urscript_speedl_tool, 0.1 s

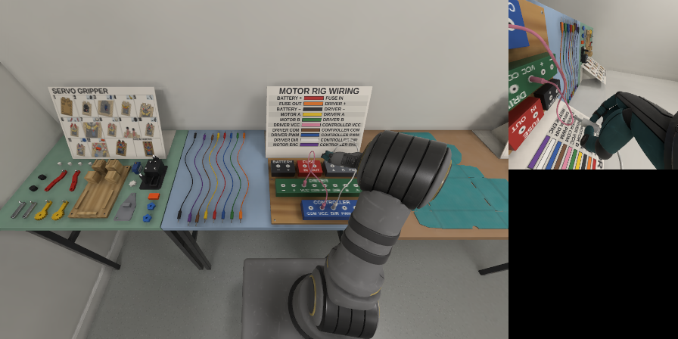R 253 517 466, -10 58 81, -97 -22 4, 1, tips 15 28 91, 16 45 92, 5 37 53. Base. Head 0 52. Camera 703, 0 79 62, 100 0 0

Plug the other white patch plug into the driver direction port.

speedl(in_tool([0.164, -0.105, 0.052, -0.05, -0.10, -0.23]), a=5)
rq_move(254)
set_thumb([0.000, 0.000, 0.000])
set_index([0.000, 0.000, 0.000])
set_middle([0.000, 0.000, 0.000])
set_base([0.000, 0.000, 0.00])
set_head([0.00, 0.00])
